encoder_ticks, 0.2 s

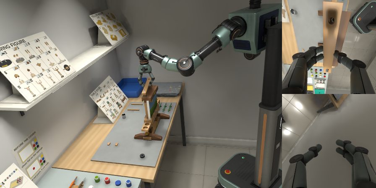R joints 17 6 114 -2 -106 8, 553 -289 361, 43 -13 -89, 88 -14 45, 36, tips 0 -27 146, 12 26 146, -12 26 146. L joints 27 52 78 44 -110 26, 474 585 367, -4 7 -100, -79 -61 -1, 22, tips 0 19 144, 12 -20 146, -12 -20 145. Torso joints 931. Base. Camera -712 1452 992, 75 -51 -42, -61 -78 -15
2244,2111,3350,2022,844,2140,36,0,-27,146,12,26,146,-12,26,146,2353,2644,2930,2547,793,2340,22,0,19,144,12,-20,146,-12,-20,145,931,0,0,2048

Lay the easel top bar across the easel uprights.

2244,2111,3349,2021,844,2140,37,0,-27,146,12,26,146,-12,26,146,2360,2638,2924,2538,792,2336,7,0,1,137,12,-7,142,-12,-2,138,931,0,0,2048
